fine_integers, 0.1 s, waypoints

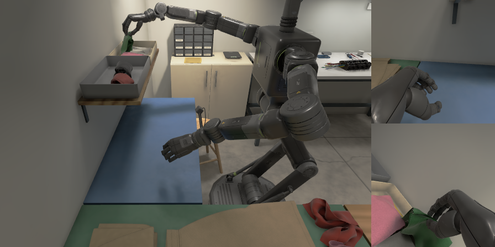R 733 -288 1261, 53 19 -83, 72 41 56, 4, tips 16 39 123, 21 59 126, 4 58 125, -13 54 122, -28 55 109. L 483 307 933, 35 -47 -81, -89 -44 -12, 26, tips 15 -27 124, 21 -67 125, 4 -68 125, -13 -68 121, -28 -70 109. Base. Camera 430 1033 1538, -1 -84 -55, -100 1 0
73269,-28849,126067,13877,23065,6411,375,1592,3948,12308,2114,5851,12552,407,5794,12496,-1267,5380,12191,-2792,5518,10949,48347,30732,93305,23487,-15164,8481,2564,1462,-2687,12421,2101,-6745,12538,416,-6757,12537,-1296,-6771,12142,-2778,-6956,10922,0,0,0

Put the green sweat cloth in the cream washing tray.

72103,-28745,126046,14744,22616,5902,0,1685,5026,11914,2007,5054,12271,434,5466,12396,-1245,5288,12113,-2787,5515,10950,48331,30754,93309,23484,-15154,8485,2585,1478,-2704,12425,2096,-6659,12535,420,-6676,12532,-1292,-6683,12136,-2773,-6934,10925,35,2,0
